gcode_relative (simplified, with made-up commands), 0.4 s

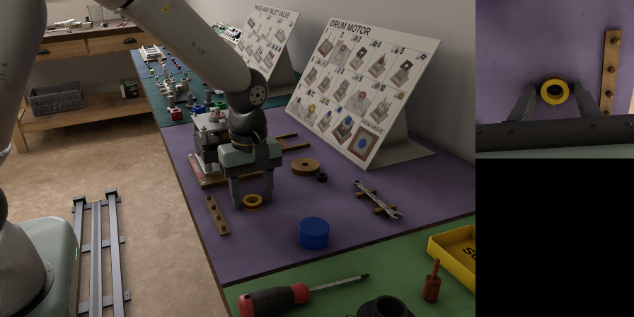R 495 54 13, 0 0 -100, -100 0 0, 55. Camera 300 -566 442, 24 86 -46, 95 -30 -7

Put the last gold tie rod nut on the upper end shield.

G91 G1 X0.1 Y-0.4 Z-0.1 A0.0 B0.0 C0.0 S0.0
